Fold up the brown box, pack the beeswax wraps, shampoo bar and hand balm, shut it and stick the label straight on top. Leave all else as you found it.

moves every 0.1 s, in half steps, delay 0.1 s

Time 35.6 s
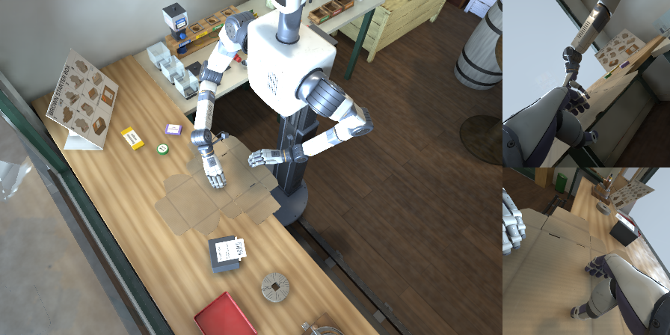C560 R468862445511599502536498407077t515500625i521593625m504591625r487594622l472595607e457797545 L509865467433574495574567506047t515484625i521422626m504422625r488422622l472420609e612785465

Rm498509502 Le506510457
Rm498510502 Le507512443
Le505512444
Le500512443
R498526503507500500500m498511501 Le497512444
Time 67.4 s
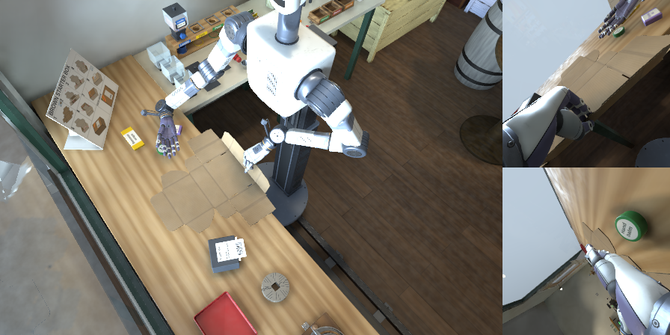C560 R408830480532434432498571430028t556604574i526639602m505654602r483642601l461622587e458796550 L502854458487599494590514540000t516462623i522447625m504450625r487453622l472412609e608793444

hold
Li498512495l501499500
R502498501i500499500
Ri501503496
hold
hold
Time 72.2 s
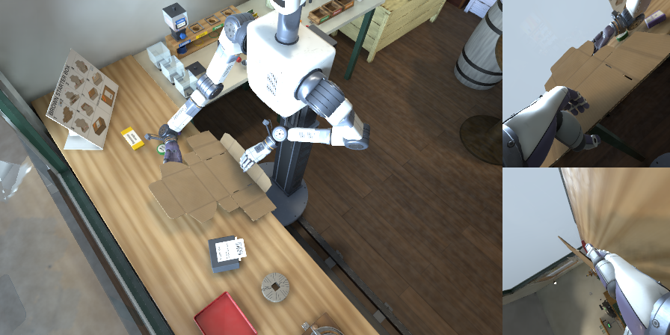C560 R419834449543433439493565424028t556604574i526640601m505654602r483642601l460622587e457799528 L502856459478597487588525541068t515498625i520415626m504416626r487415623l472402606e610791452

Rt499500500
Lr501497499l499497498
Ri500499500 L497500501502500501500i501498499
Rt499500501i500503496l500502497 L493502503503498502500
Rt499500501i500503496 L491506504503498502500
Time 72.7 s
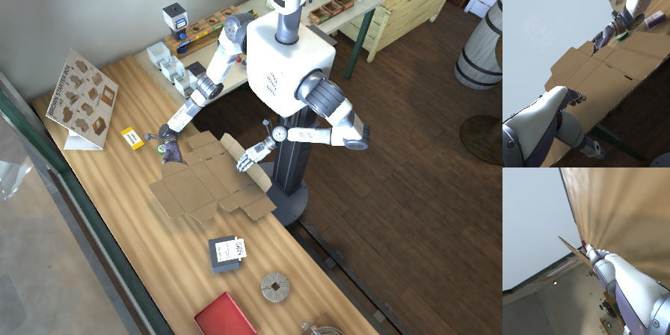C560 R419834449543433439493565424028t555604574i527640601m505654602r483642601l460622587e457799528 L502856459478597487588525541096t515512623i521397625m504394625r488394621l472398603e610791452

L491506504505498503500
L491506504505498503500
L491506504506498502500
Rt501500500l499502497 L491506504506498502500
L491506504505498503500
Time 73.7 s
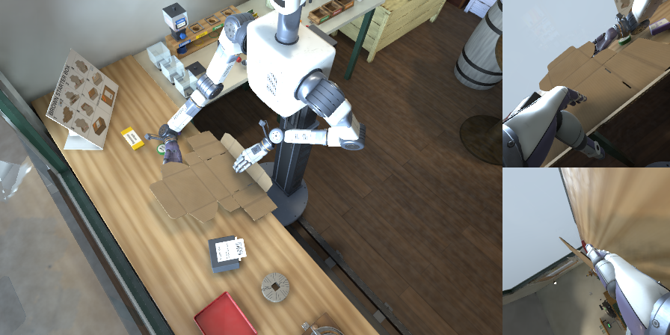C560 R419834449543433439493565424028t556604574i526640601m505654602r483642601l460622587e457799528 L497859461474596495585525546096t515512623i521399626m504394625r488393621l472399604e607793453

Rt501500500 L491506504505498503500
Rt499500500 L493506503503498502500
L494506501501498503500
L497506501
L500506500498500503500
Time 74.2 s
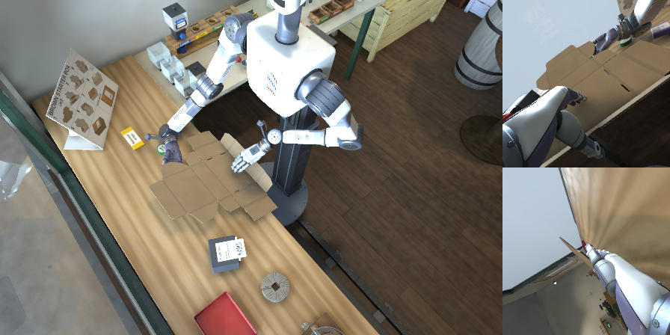C560 R419834449543433439493565424028t556604574i526640601m505654602r483642601l460622587e457799528 L495860462472596498584525549096t515512623i521399626m504394625r488393621l472399604e605794454

L500508500498500503500
R500500500 L501508498498500503500
L498508499498500503500
L498508499498500503500
L498508499498500503500
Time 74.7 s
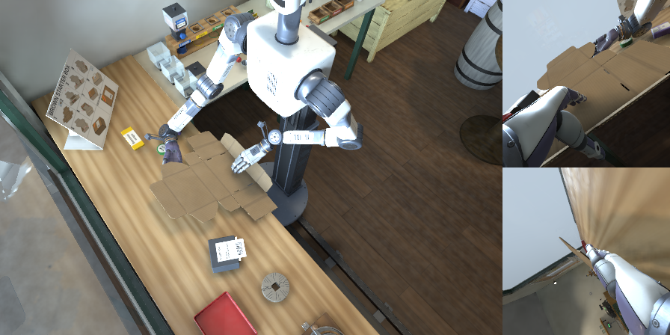C560 R419834449543433439493565424028t555604574i526640601m505654602r483642601l460622587e457799528 L495862462469595496583529548096t515513623i521399626m504394625r488393621l472398604e605794454

Rr500499500 L498508499500500504500
Rr500503496 L500508500498500503500
L501508498498500503500
L500508500498500503500
L498508499498500503500
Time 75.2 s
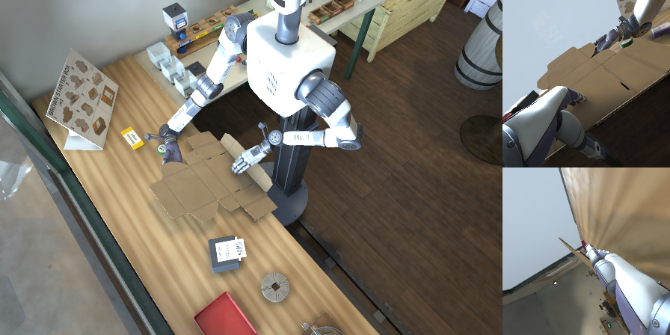C560 R419834449543433439493565424028t555604574i526641601m505654602r483641602l460622587e457799528 L495863462467594494582532548096t515513623i521399626m504394625r488393621l472398604e604794454

L497508498502500497500
L494508494509500486500t499498500e489508488
L493504493516500475500e482514477
L493498493519500467500t499497500e476518471
L495502497518502468500e476516478
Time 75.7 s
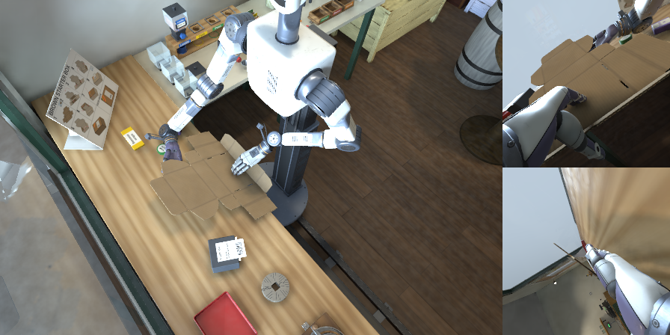C560 R419834450543433439493565424028t555604574i526641601m505654602r483642601l460622587e457799528 L494864462473596498584524549096t515512622i521399626m504394625r488393621l472398604e603795452

Rt499500500 L499514497t500497501
L504526500
Rt501500500i500499500 L507534500t501497501m500501502
Rt503500500i500503496 L506536499t500495501i500498499m500505503r500502500l500499500
L500534496t500495501m500508504
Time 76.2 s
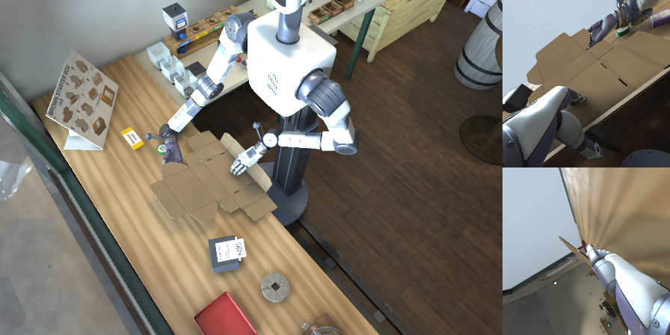C560 R420834450543433439493565424028t555604574i526640601m505654602r483642601l460622586e457799527 L495864462483598504586513550096t515511623i521398626m504390623r488393621l472398603e601797450

Rt499500500 L497532493m500510504r500502500
Rt499500501l500501498 Lm501511505
Rt497501501 Lm501511505
Rt498501500i500499500l500502497 Lm501512505
Rt499500500i501503496l500502497
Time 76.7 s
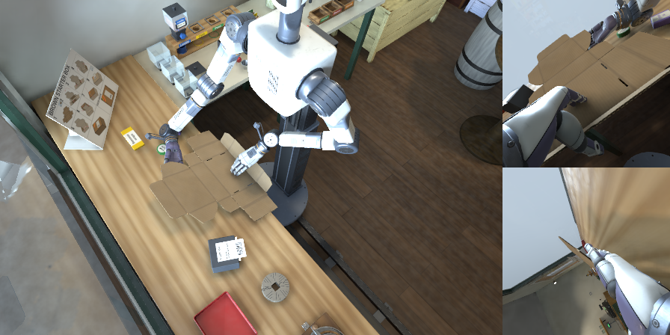C560 R420834450544433439493565424029t557603574i526641600m505654602r483642601l460621587e457799527 L494864462481598503585515550095t516507624i521401626m504392624r488396621l472397603e601796450

Rt501500500 L499530497t499501499i500493498m500509504r500498500l500498499
Rt499500500 L499514502509498486500m500509504
Rr500499500l499502497 L496496507509496486500m500509504r500498500
Rt499500500i500499500r499503496 L499490509508496491500t500500501
Ri500503496 L505490510504498498500
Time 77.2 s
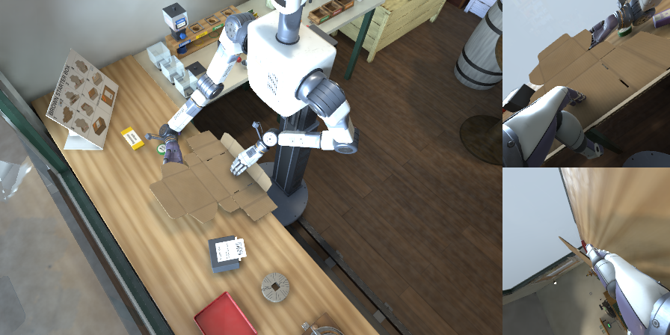C560 R419834449543433439493565424028t555604574i527641600m505654602r483641602l461621587e457799528 L494863462483599503585513552096t515507623i521394624m504394626r488393621l472395602e600797451

Rt499500501i500503496 L512498510497500508500t501499501
Rt501500501 L512506510490500515500t500502500m500495498
Rr500503496 L510516506489500517500t500504499m500493497
L502518504490500515500t500505499m500493497e504498498
Rt501500500 L498516499497500508500e495506485
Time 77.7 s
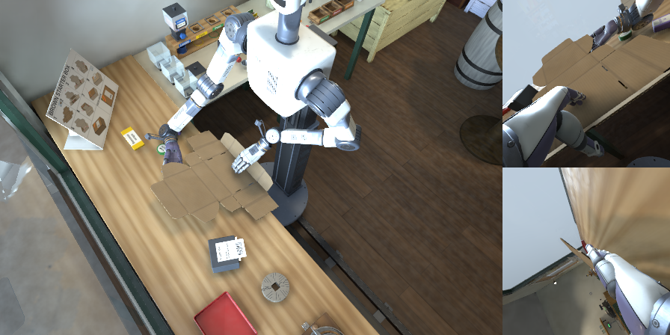C560 R419834449543433439493565424028t555604575i526640601m505654602r482642601l460621588e457799528 L496863464476597499583521552096t515509624i521394624m504398627r488393621l472395602e603795454

L497510498502500497500e491508480
L498506496507500488500m500499500
Rt498501500 L495504497511500483500
Rt496501500 L495506497512500481500
L493512496511500483500
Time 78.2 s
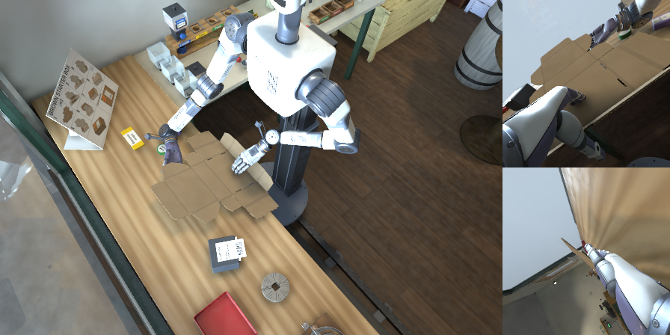C560 R419834449543433439493565424029t557603575i526640601m505654602r483642601l460621588e457799528 L495865464478598501583518552096t515513623i521394624m504393625r488393621l472395602e601796451

Rt499500500 L494522494507502488500t500498501
Rt502499500 L493530493
Rt503499500 L491532492
L488532490m500498503
L489530491506500490500
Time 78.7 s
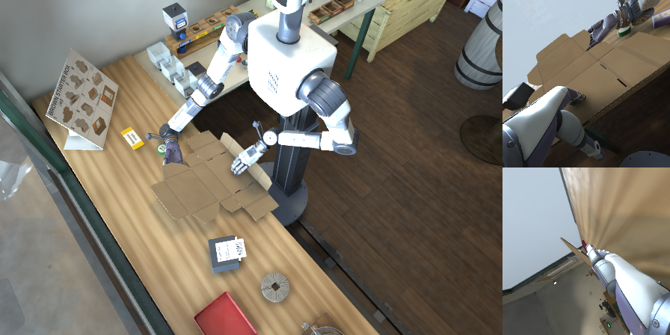C560 R420834450544433439493565424028t554604574i526640601m505654602r483642601l460621588e457799527 L494864463482598503584514552096t515512623i521394624m504396623r488393621l472395602e600797450

Rt500501500 L494530491t500498501i500502501m501496504r500502500l500501501
L500530493m501493503
Rt501500500 L504530493m501491503r500501500
Rt501499501 Lm501489502
Lt500499500m500488502
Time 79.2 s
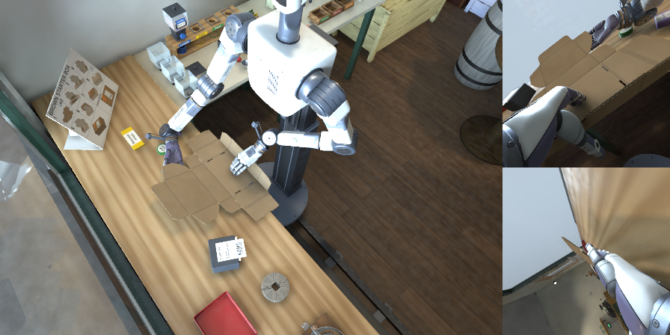C560 R420834450543433439493565424028t556604574i526640601m505654602r483642601l460621587e457799527 L493864463481598502584515553096t515510624i521396625m504401624r488395621l472396603e599797450

Rt502499501 Lm500488502
Rt501499501 Lt500501500m500487502
Lm499487502
Rt501499500
Lm499487501
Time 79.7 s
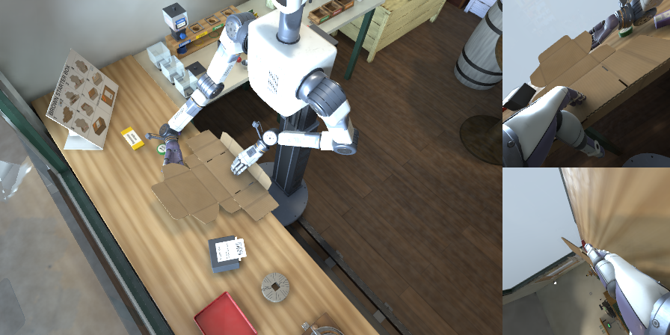C560 R420834450543433439493565424029t557603574i526640601m505654602r483642601l460621587e457799527 L494864463481598502584515553096t515510624i521396625m505399625r488395621l472397603e600797450

Rt499500500 Lt500501500i500499500m499485500r500499500
L498524496509500486500t500502499i500498499m499484499l500499499
L500516500509496486500m499483499r500499500
Rl500499500 L498510499
L496508495i500497499m499488498l500501501
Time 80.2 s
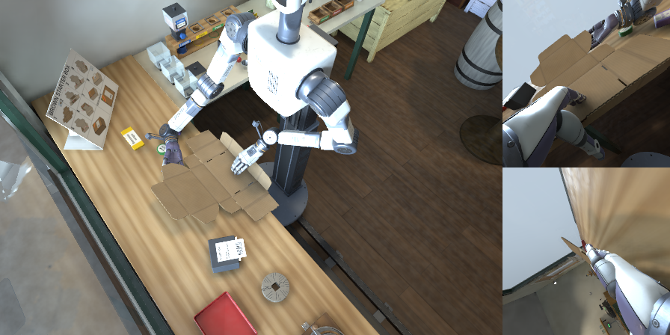C560 R420834450543433439493565424029t556603574i526641601m505654602r483642601l460622587e457799527 L494864464482598502583514554096t515513623i521397625m504393626r488394621l472396602e600797451

L494506491m499492498
Rl500503497 L492506490l500501501
Rl499503496 L490506489t500499501m499498500l500499500
Rl499503496 L489508488m499502501
Rl499502497 L489508488m499504501
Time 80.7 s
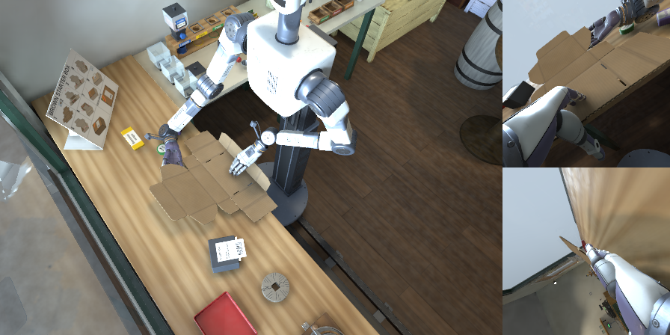C560 R419834449544433439493565424029t556603574i526641601m505654602r483642601l461621588e457799528 L493864463484599504583511554096t515513623i521395625m504381624r488393621l472397603e598798450

Rl500502498 L491510492m500507501
Rl499502497 L494512494t500501500m500507502
Ri500499500 Lm500509501
Ri500503496l499502497 L504518500m501510502
L510522504m501512501
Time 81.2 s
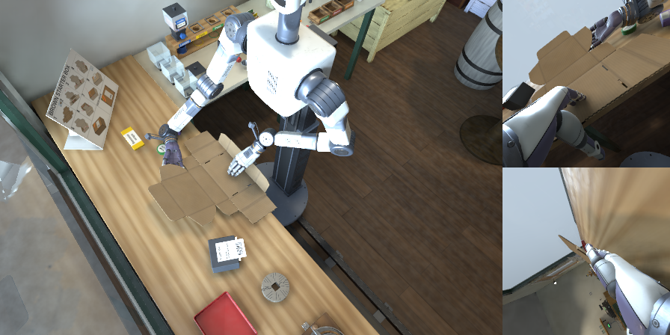C560 R419834450543433439493565424029t556603574i526640601m505654602r483642601l460622587e457799527 L491863461484599504583511554096t515513623i521395625m503386624r488393621l472397603e597798449

Rt499500501 L514528509m501513502
Rl500502496 L514530509t500498501i500501500m501517503r500501500l500499500
Rt499500501l500502496 L512528507m500520503r500503501
Rt498501500l500502496 Lm500522504
Ri500499500l500502496 L508526505i500498499m500524504r500505501
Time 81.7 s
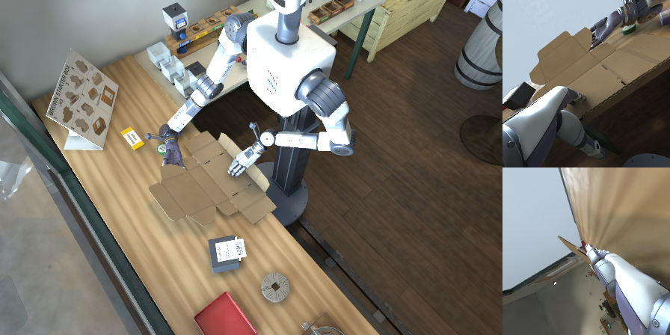C560 R419834450543434439493565424029t556603575i526641600m505654602r483642601l460623586e457799527 L492865461482598502583514554096t515511623i521397625m504385622r488391621l472397603e598798450

Ri501503496l500502495 Li500497499m500525504r500505501
Rt499500500l500503495 Lm501525505
Rl500503494 Li501496499m501525505r500504502
Rl500503494 Lm501524505
Rt499500500i500499500l499503494 Li500498499m501523504r500499500
